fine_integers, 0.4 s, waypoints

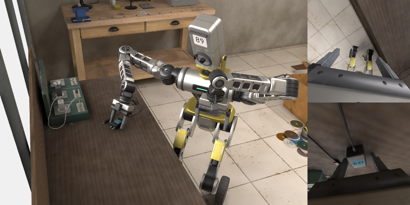R 342 -382 799, 48 -11 -87, 22 98 0, 68. L 387 115 1011, 0 0 -100, 0 -100 0, 110. Base. Camera 1377 303 1760, -76 -35 -56, -43 90 2
34196,-38244,79893,2886,26076,-800,6751,38652,11515,101055,31412,25,5,11000,0,0,0

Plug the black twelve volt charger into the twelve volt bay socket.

34186,-38210,79885,2887,26074,-803,2917,38654,11510,101052,31413,23,3,11000,1,3,0
